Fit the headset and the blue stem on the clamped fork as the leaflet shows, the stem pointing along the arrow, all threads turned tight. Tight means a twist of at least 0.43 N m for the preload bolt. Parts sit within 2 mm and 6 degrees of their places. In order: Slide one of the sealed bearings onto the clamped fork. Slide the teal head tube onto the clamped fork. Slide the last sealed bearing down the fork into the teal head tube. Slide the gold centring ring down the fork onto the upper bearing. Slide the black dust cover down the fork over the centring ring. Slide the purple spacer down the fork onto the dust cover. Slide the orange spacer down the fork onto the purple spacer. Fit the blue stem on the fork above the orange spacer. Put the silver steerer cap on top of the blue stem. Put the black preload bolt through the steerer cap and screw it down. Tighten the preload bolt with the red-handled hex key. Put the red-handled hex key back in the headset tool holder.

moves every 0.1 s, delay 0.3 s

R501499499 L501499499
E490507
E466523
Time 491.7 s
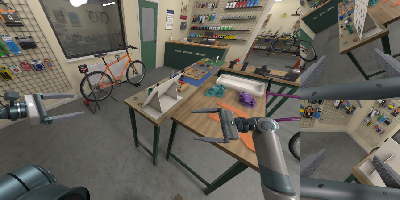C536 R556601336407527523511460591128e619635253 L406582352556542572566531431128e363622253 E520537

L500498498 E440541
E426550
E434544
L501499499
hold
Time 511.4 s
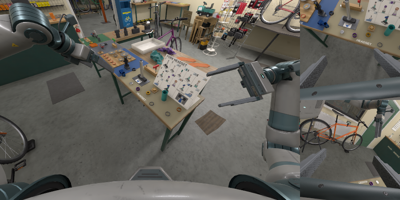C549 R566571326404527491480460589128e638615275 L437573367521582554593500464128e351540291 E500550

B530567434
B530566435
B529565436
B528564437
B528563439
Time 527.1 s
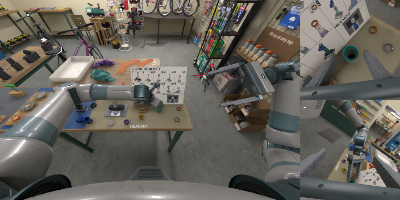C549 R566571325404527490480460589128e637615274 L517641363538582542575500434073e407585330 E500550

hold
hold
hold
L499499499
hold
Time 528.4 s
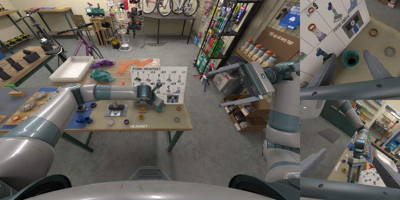C549 R566571325404527490480460589128e637615274 L519643365539582542574500433073e409586330 E500550

L499509500
hold
hold
hold
L499499499500500499463
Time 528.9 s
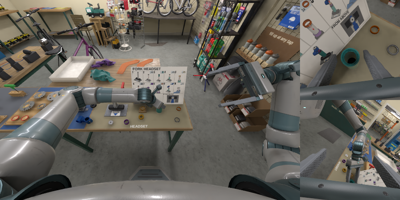C549 R566571325404527490480460589128e637615274 L520649365539582543574500432073e409590329 E500550

hold
hold
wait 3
L497492499
L495478499500499500500
L488463500501497500500e492478506
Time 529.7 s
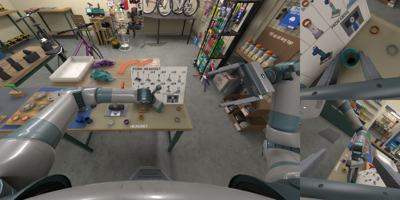C549 R566571325404527490480460589128e637615274 L520649365539581543574500432049e409590328 E500550

L476452500501495500500e484469505
L463448501500493500500
L454449502500492500500
L448453502500492500500
L446456502500492500500
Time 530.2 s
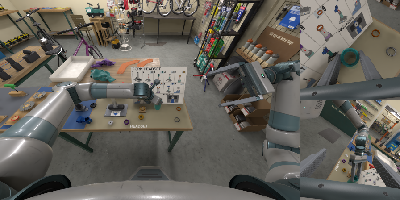C549 R566571325404527490480460589128e637615274 L514636366537581545577500436049e405584330 E500550

L444458503500492500500e455471483
L443459503500492500500e455470480
L441461502500492500500e457470477
L440462502500492500500e456473473
L439464502500492500500e458475470
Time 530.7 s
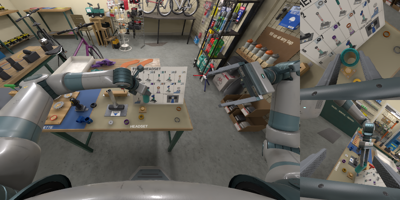C549 R566571325404527490480460589128e638615274 L492617367532581549584500445049e388571325 E500550

L439466502500492500500e459479467
L438469502500492500500e460480464
L437471503500492500500e462482462
L436477503500493501500e462487459
L436483503500493501500e464490457
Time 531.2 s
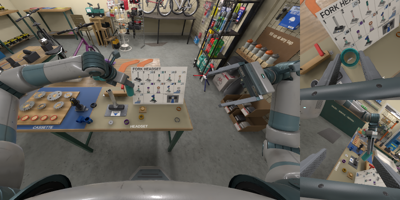C549 R566571325404527490480460589128e638615274 L466601368526581552590499456049e369559313 E500550

L442492502501494500500
L454500501501495500500
L469504500
hold
L495500500
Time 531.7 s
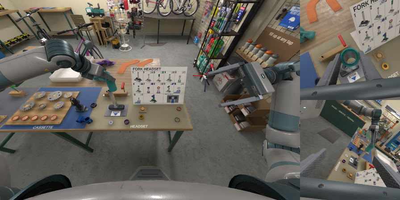C549 R566571326404527490480460589128e638615274 L439594370521581555594500465049e353553294 E500550

hold
hold
hold
hold
hold
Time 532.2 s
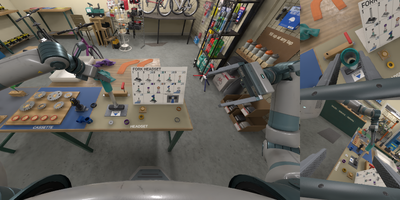C549 R566571326404527490480460589128e638615274 L433595370519581555594500467049e349554288 E500550

L501498498
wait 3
L500499499
L500501499
L500503499
L500505499
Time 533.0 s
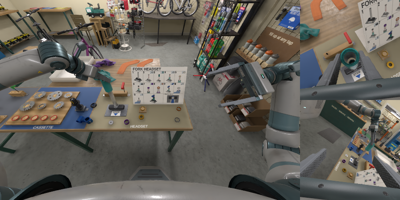C549 R566571326404527490480460589128e638615274 L434595370519581555594500467049e349554289 E500550

L500505498
L500505498
L500505498
L500505499
L500504499
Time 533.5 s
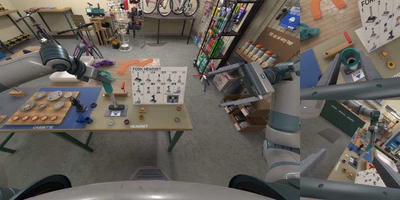C549 R566571326404527490480460589128e638615274 L434597370519581555594500467049e349555288 E500550

L500504499
L500505499
L500505499
L500505498
hold
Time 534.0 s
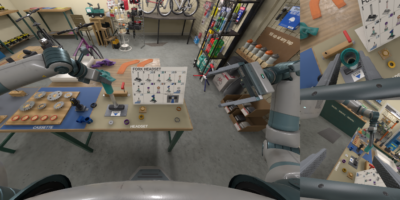C549 R566571326404527490480460589128e638615274 L434600370519581555594500467049e349556288 E500550

hold
hold
hold
L499512499
L499525499
L499538499
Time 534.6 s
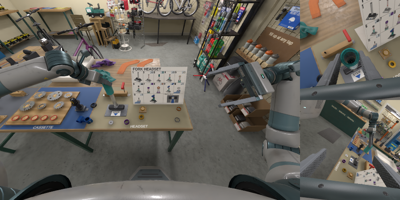C549 R566571326404527490480460589128e638615274 L434602370519581555594500467049e349557288 E500550

L500542499e500515498
L500544498e501517498
L500545498e502517499
L500545498e503520499
L500543498
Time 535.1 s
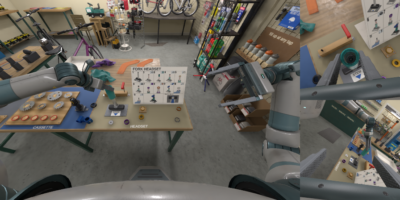C549 R566571326404527490480460589128e638615274 L434615370519581555594500467049e349562287 E500550

L500537498
L500529498
L501520499
L500514499
L500507499
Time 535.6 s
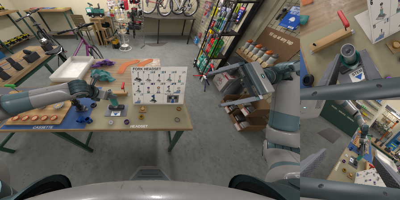C549 R566571326404527490480460589128e638615274 L434634370519581555594500467049e350570286 E500550

hold
hold
hold
L500499499500500500500
hold
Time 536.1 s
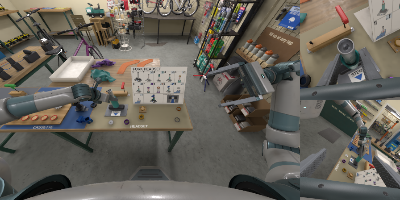C549 R566571326404527491480460589128e638615275 L434638370519581555594500467049e350573286 E500550

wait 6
L500499499500500500514
hold
hold
hold
L499499496
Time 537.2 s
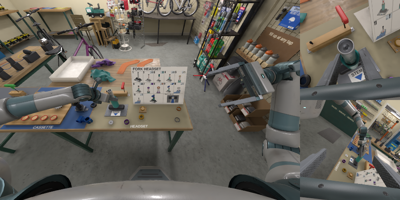C549 R566571326404527490480460589128e638615274 L434638370519581555594500467049e350573286 E500550

L494500484
L491500471499500500500
L492499462499502500500
L501499459500503500500
L522502463500505500500
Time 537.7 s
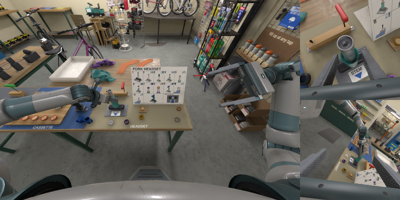C549 R566571326404527490480460589128e638615274 L433638367519581555594500467063e349573284 E500550

L543505469500507500500e511514517
L558507477500509500500e524521534
L565508482500509500500e532526543
L568509486500509500500e539529547
L568509488500509500500
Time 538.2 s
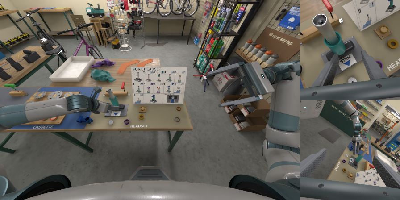C549 R566571326404527490480460589128e638615275 L441639352523581554592500461063e348574280 E500550

L568508490500509500500
L568508492500509500500e552527543
L569509493500509500500e554525541
L569509493500509499500e557521538
L568509494500509499500
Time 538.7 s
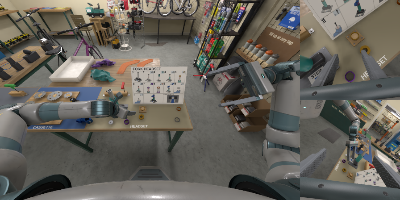C549 R566571326404527490480460589128e638615274 L470644347530581550586500448063e364586299 E500550

L568509494500509500500
L568510494500509500500e560516527
L568510494500509500500e560514524
L567510495500509499500e559511520
L567511496500509499500
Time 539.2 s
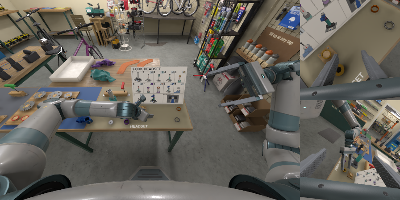C549 R566571326404527490480460589128e638615274 L501648345536581545578500437063e389597316 E500550

L566513496500509499500
L566514496500509500500e558509510
L563516497500509500500e556507507
L559518499500508499500e551506504
L546519501500506499500
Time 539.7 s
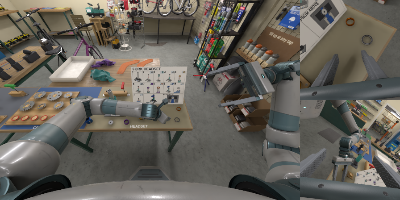C549 R566571325404527490480460589128e637615274 L531654343542582539568500427063e415602325 E500550

L531517502
L515510501
hold
hold
hold
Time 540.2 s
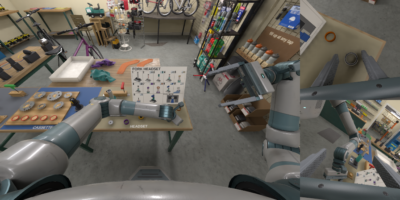C549 R566571325404527490480460589128e637615274 L552662344546582535561500421063e436605326 E500550

hold
hold
hold
L498499500
hold
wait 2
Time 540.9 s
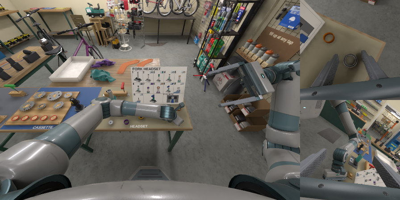C549 R566571325404527490480460589128e637615274 L553663344546582535561499421063e437606326 E500550

L498505500501500500500
L498509500502500500500
L498509499
hold
hold
hold
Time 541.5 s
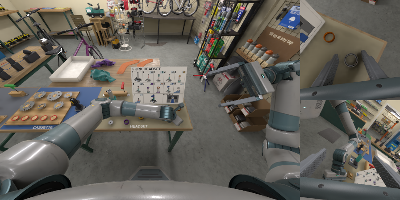C549 R566571325404527490480460589128e637615274 L553664345546581536561500421063e437607325 E500550

L499499499500500500466
hold
hold
hold
L499497499
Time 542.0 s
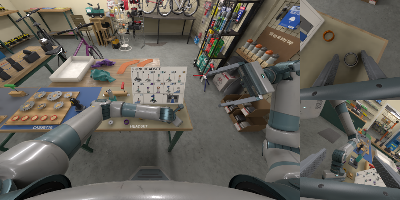C549 R566571325404527490480460589128e637615274 L553666344546581536561501421045e437608325 E500550

L497486500500499500500
L492473501500498500500
L480462504500496500500
L466457507500494500500e474478511
L455458509500492500500e465476510
L448460511500492500500
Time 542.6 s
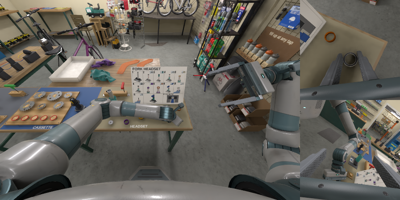C549 R566571325404527490480460589128e637615274 L552662345546581537562501422040e436607326 E500550

L445464512500492500500
L443466513500492500500
L442469512500491500500e452478497
L441470512500491500500
L441471512500492500500
